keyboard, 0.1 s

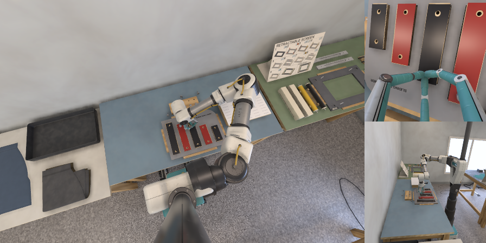R 68 1088 387, 31 95 -3, -95 31 9, 0, tips 0 -7 200, 6 1 200, -5 2 200. Base. Camera 1133, 0 93 36, 100 0 0

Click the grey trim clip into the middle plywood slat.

> f6 thumb 0 3 -2 index -5 -3 -3 middle 5 -3 -2
